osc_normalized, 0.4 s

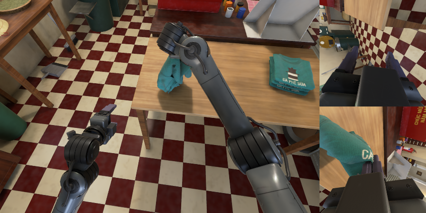R 769 -5 1038, 74 -16 -65, 67 5 74, 7. L 488 235 906, 82 1 -57, -57 -1 -82, 70. Base. Head 8 58. Camera 228 10 1435, 53 7 -85, 14 -99 0

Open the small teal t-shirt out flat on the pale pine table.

[0.185, -0.002, -0.004, 0.010, -0.077, 0.005, 0.87, 0.000, 0.000, 0.000, 0.000, 0.000, 0.000, -0.49, 0.000, 0.000, 0.000, 0.000, 0.000]
